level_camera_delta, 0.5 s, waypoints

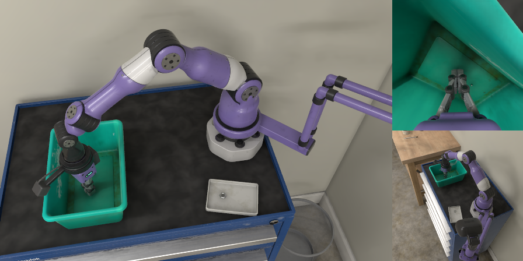R -250 782 460, 0 100 0, -76 0 65, 0. Camera 801, 0 77 63, 100 0 0

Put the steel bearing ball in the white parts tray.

R500486511500500500520
